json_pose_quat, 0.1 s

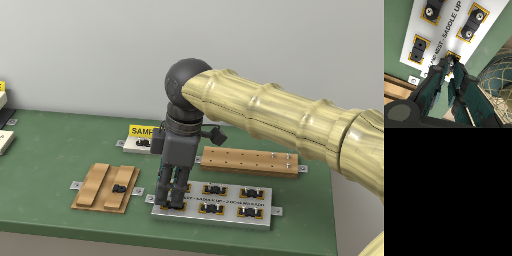R 754 25 847, -8 15 -99, -90 -44 1, 13. Camera -6 -358 1533, 77 34 -54, 41 -91 0
{"arm": {"position": [0.754, 0.025, 0.847], "rotation": [0.042, -0.844, 0.529, 0.074], "gripper": 0.013}}

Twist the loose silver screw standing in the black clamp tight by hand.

{"arm": {"position": [0.748, 0.020, 0.847], "rotation": [0.026, -0.939, 0.334, 0.082]}}
